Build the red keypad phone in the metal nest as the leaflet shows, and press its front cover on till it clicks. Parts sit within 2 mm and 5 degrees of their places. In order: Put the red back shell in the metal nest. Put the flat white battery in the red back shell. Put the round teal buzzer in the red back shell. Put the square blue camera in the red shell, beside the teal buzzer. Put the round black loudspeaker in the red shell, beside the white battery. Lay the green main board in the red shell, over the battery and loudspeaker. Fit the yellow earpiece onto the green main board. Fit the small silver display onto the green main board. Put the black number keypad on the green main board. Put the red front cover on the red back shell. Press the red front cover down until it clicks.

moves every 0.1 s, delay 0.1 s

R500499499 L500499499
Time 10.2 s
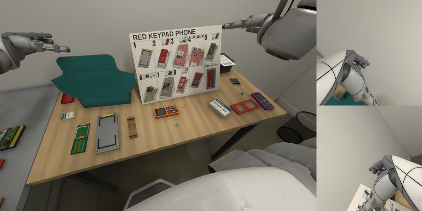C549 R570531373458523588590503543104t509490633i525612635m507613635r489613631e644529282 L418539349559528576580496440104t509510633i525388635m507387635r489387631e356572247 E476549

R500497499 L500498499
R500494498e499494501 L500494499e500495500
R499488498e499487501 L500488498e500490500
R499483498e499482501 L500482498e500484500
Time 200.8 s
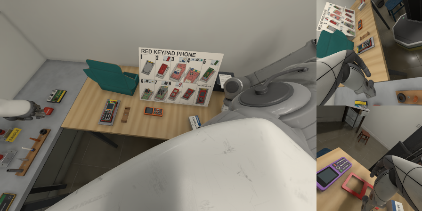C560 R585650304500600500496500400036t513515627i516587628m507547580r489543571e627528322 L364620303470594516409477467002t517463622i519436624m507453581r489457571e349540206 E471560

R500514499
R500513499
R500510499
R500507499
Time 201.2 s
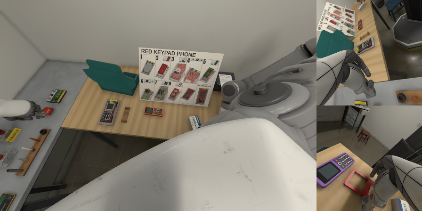C560 R584656304500600500496500400036t513515627i516587628m507547580r489543571e625533325 L364620303470594516409477467002t517463622i519436624m507453581r489457571e349540206 E471560

R500504499
R500502499
R500501499
hold
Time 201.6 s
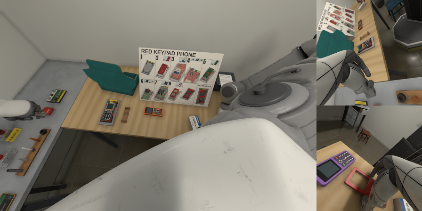C560 R584657304500600500496500400036t513515627i516587628m507547580r489543571e625535326 L364620303470594516409477467002t517463622i519436624m507453581r489457571e349540206 E471560

Rt500502497i500498498
Rt501505496i500495496
Rt501505496
Ri501496498
Ri500496499
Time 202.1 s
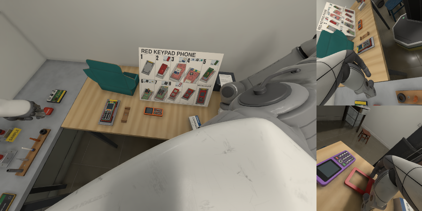C560 R584658304500600500496500400030t514519623i516582624m507547580r489543571e625535326 L364620303470594516409477467002t517463622i519436624m507453581r489457571e349540206 E471560

Rt499498503i500499500
Rt499501503i500497499m500500497r500500498
Rt499502503i500498500r500500497
Rt501505498i501495499m500500496r500500497
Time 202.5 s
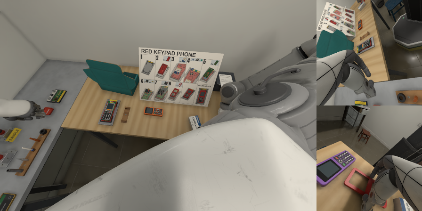C560 R584657304500600500496500400030t514518625i517581624m507547579r489544570e625535326 L364620303470594516409477467002t517463622i519436624m507453581r489457571e349540206 E471560

Rt500504498m500500497r500500497
Rm500500497r500500497
Rt500504499m500500497
Rt500504499m500500497r500501498
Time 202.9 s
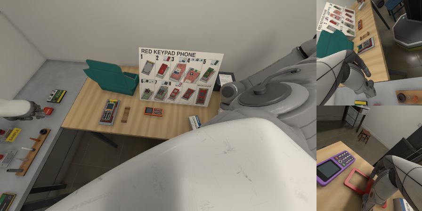C560 R584657304500600500496500400029t514518624i517580624m507547575r489544566e625535326 L364620303470594516409477467002t517463622i519436624m507453581r489457571e349540206 E471560

R500499499t500504499r500501498
R500498499
hold
R500497499
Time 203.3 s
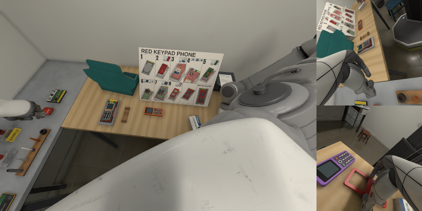C560 R584657304500600500496500400029t514518624i517580624m507547572r489545564e625535326 L364620303470594516409477467002t517463622i519436624m507453581r489457571e349540206 E471560

R500496499
R500495499
R500493499
R497487496500502498500
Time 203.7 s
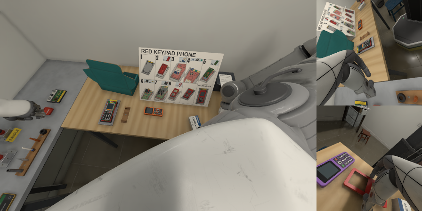C560 R584656304500600500496500400029t514518624i517580624m507547572r489545564e625534326 L364620303470594516409477467002t517463622i519436624m507453581r489457571e349540206 E471560

R493480494499505497500
R486474495499511497500
R479473497499517497500
R474478500499522499500
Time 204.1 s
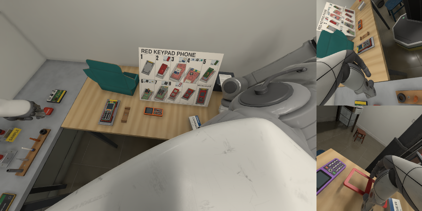C560 R580647302504600499485500401029t514518624i517580624m507547572r489545564e626529323 L364620303470594516409476467002t517463622i519436624m507453581r489457571e349540206 E471560

R471484504499525501500
R470490507500526502500
R469494508500526502500
R468497510500526503500
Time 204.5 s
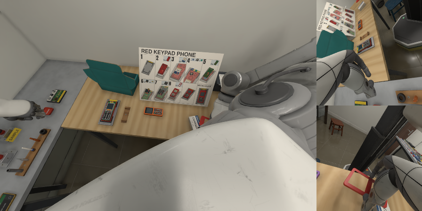C560 R568641304503600497451499413029t514518624i517580624m507547572r489545564e627525320 L364620303470594516409477467002t517463622i519436624m507453581r489457571e349540206 E471560

R467498511500526503500
R466499512501526503500
R464500513501526503500
R461501514501526503500e494510512
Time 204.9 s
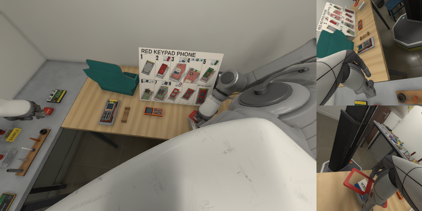C560 R554640309499600496423497436029t514518624i517580624m507547572r489545564e627527321 L364620303470594516409477467002t517463622i519436624m507453581r489457571e349540206 E471560

R457502515501526503500
R451502517502526502500
R446503516502525501500
R442502516502522501500e456513551
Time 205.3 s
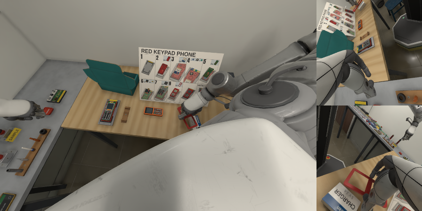C560 R535641316496600497405495469029t514518624i517580624m507547572r489545564e623532328 L364620303470594516409476467002t517463622i519436624m507453581r489457571e349540207 E471560

R442502514502518501500e447511553
R442503512502515499500e439512551
R438503510501513499500e433514548
R436501508501511499500e429514541
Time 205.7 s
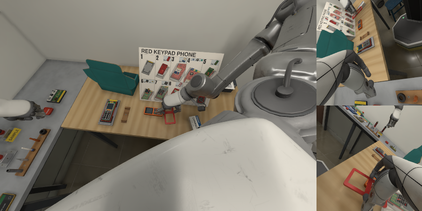C560 R511642321496600499400496494029t514518624i517580624m507547572r489545564e602537348 L365620302470594516409476467002t517463622i519436624m507453581r489457571e349539206 E471560

R435501507500510500500e428512534
R434500505500508500500
R433498504500507501500
R434499503500506501500e431507514
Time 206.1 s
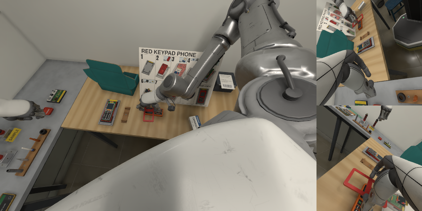C560 R484643324497600498400498507029t514518624i517580624m507547572r489545564e573541363 L365620302470594516409476467002t517463622i519436624m507453581r489457571e349539206 E471560

R435498502500506501500e431502509
R434497503501505501500
R434497502502504501500
R436498503504503500500
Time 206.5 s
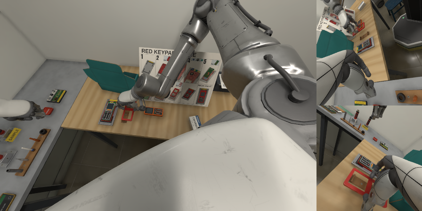C560 R457642325497600497401498515029t514518624i517580624m507547572r489545564e545542366 L365620302470594516409477467002t517463622i519436624m507453581r489457571e349539206 E471560

R441501503504502500500e440498491
R450506505503499500500e451501490
R461512505502497499500e462506490
R474514505500496499500e474508492
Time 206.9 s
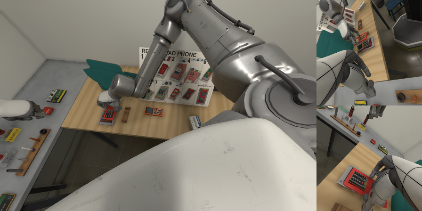C560 R434644327499600501401499516029t514518624i517580624m507547572r489545564e522541363 L365620302470594516409477467002t517463622i519436624m507453581r489457571e350539206 E471560

R485513504499496499500e485510495
R493507503500497500500e492506497
Re497506499
hold
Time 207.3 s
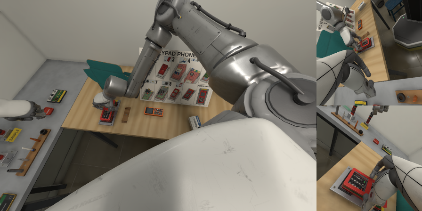C560 R428650328500600500401500511029t514518624i517580624m507547572r489545564e514545360 L365621302470594516409477467002t517463622i519436624m507453581r489457571e350540206 E471560

hold
hold
R501500500
R501500500499500500500
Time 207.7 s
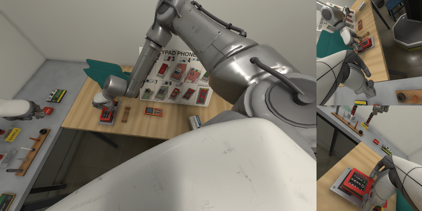C560 R428648328500600500401500511029t514518624i517580624m507547572r489545564e514544360 L365620302470594516409477467002t517463622i519436624m507453581r489457571e350539206 E471560

R502499500498501501500
R503499501497501501500
R503500501497501501500
R501501501
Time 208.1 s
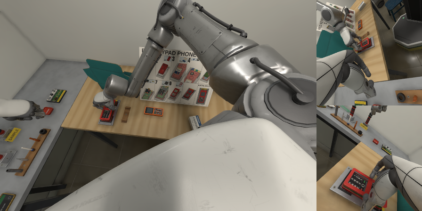C560 R428649329499600497401500512029t514518624i517580624m507547572r489545564e516545361 L365620302470594516409477467002t517463622i519436624m507453581r489457571e350539206 E471560

R501503500499501500500
R501505500
R501506499
R501505499
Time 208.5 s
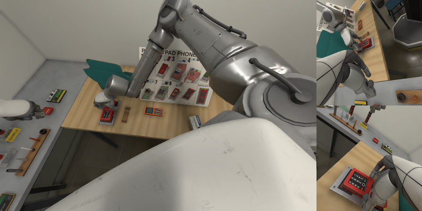C560 R428651329499600496401500513029t514518624i517580624m507547572r489545564e517547361 L365620302470594516409477467002t517463622i519436624m507453581r489457571e350539206 E471560

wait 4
R502499500
hold
R502499500
hold
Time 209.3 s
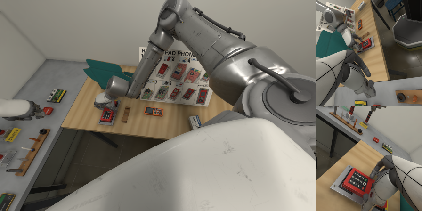C560 R428652329499600496401500513029t514518624i517580624m507547572r489545564e517549361 L365620302470594516409477467002t517463622i519436624m507453581r489457571e350539206 E471560

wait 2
Rt501503500i500497499
Rt500501500i500499500
Rt500499500i500501500
Rt500499501
Rt500498502i500502500
Rt499497503i499505503m500500503r500499503
Rm500500505r500499505
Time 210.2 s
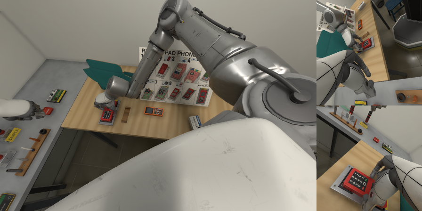C560 R428652329499600496401500513031t514517625i517581624m507547572r489545564e517549361 L365620302470594516409477467002t517463622i519436624m507453581r489457571e350539206 E471560

Rt500499500m500500506r500499506
R501498499t500501499m500500505
R501497499r500500503
R501495499m500500502
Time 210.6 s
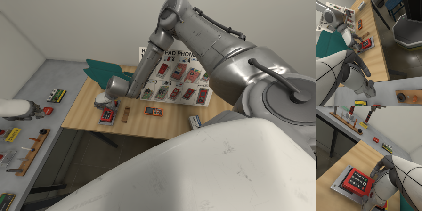C560 R428652329499600496401500513035t514515626i516586627m507547578r489543570e517549361 L365620302470594516409477467002t517463622i519436624m507453581r489457571e350539206 E471560

R502493500
R502492500t500501498i500498498
R501493500t501504497i501495497
R501495500t501508497i501492497
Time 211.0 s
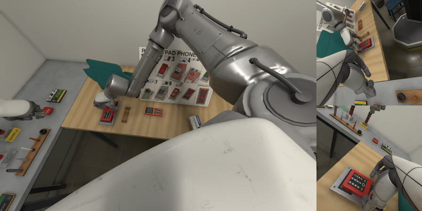C560 R428649329499600496401500513033t514516625i516585626m507547580r489543571e517546361 L365620302470594516409477467002t517463622i519436624m507453581r489457571e350539206 E471560

Rt502510498i501490499
Ri501490500
Rt501505500
Rt501504500i501495500
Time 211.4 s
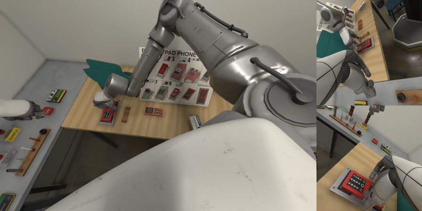C560 R428648329499600496401500513018t516526622i517574624m507547580r489543571e517545361 L365620302470594516409477467002t517463622i519436624m507453581r489457571e350539206 E471560

R501498499i501496500
Rt501504500
Rt500501500i500499500
Rt500503499i500496498m500500499r500500499
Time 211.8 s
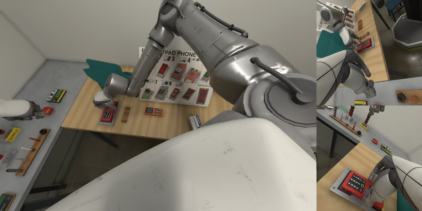C560 R428648329499600496401500513012t516530622i518569624m507547580r489543571e517545361 L365620302470594516409477467002t517463622i519436624m507453581r489457571e350539206 E471560

R502501501501500500500t500502500i499499500m499500500r499500500
R502503503503500500500i500498499m500500499r499500500
R502505503504500500500t500503499i500497499m500500497r500501497
R502506502t500499500i500501500m500500501r501500500e494504498
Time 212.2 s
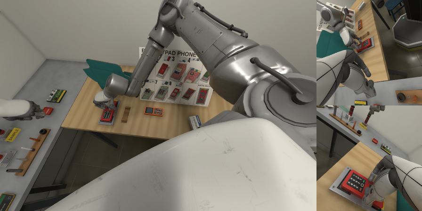C560 R428649330499600498401500513008t517533622i518567623m506547580r489543571e517546361 L365620302470594516409477467002t517463622i519436624m507453581r489457571e350539206 E471560

R502506501501500500500t500501500
R501504500t500500501
R501503500r500500501
R501503500
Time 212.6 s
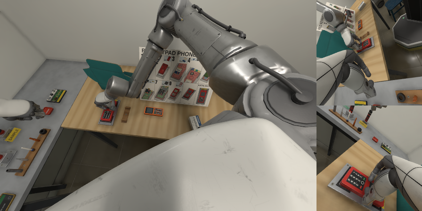C560 R428651330500600500401500513008t517533622i518568623m507547580r490543571e516547361 L365620302470594516409477467002t517463622i519436624m507453581r489457571e350539206 E471560

R502503500
R502504500
R502505500
R502505499i499500501
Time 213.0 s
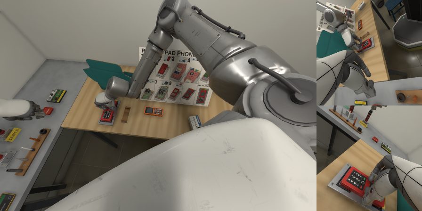C560 R428652331499600500401499513007t517534622i519568623m507547580r490543571e516548361 L365620302470594516409477467002t517463622i519436624m507453581r489457571e349539206 E471560

R502505499t500502500i500499501m500500499
Rt500503500i500498500m500500497r500500497
Rm500500496
Ri500498500r500500497
Rm500500497r500500497
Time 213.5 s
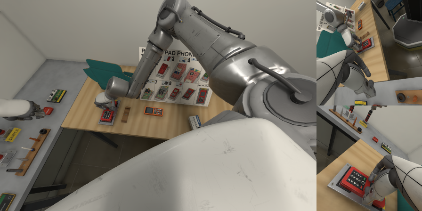C560 R428652331499600500401499513006t517534621i518567622m507547578r490544569e516548361 L365620302470594516409477467002t517463622i519436624m507453581r489457571e349539206 E471560

R502506500m500500497r500500497
R502507500
R502508500t500502500m500500497r500501498
hold
R503508500
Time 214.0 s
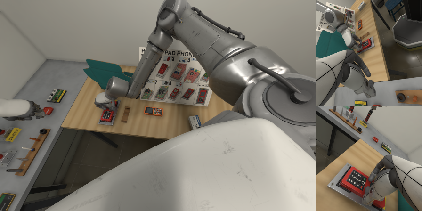C560 R428652331499600500401499513006t517535621i519567622m507547573r490544565e515549361 L365620303470594516409477467002t517463622i519436624m507453581r489457571e349539206 E471560

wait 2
R503505499
R503503499
R503503499
R503503498
